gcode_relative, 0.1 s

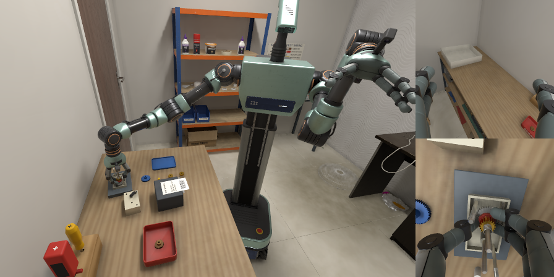R 476 -649 50, 1 0 -100, 68 -73 1, 13, tips 0 -15 145, 12 15 146, -12 15 147. L 635 117 606, 92 -24 -31, -21 -97 12, 126, tips 0 75 145, 12 -74 147, -12 -74 147. Base. Camera 1101 -140 724, -84 -14 -52, -19 98 5

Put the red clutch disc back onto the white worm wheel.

T1 G91 G1 X0.0 Y0.0 Z0.0 A0.0 B0.0 C0.0 S0.3
T1 M100 (thumb) 0.0 -2.0 1.0
T1 M100 (index) 0.0 1.1 0.6
T1 M100 (middle) 0.0 1.4 0.4
